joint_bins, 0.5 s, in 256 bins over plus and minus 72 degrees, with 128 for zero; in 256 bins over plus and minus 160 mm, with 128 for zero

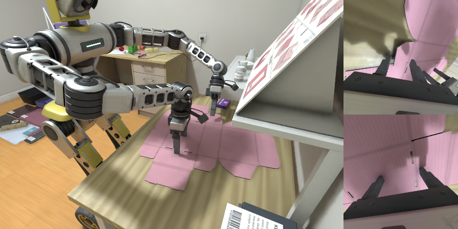R joints 80 16 -98 77 82 -78 58, 484 -44 15, 1 0 -100, 8 -100 0, 96. L joints 83 37 -105 63 124 -58 17, 559 189 29, 5 -49 -87, 8 -87 49, 50. Torso joints 347. Base. Camera 666 -560 473, -33 79 -52, 92 38 -1

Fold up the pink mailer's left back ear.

128 128 128 128 128 128 128 223 137 114 121 130 126 131 146 117 128 128 128 128
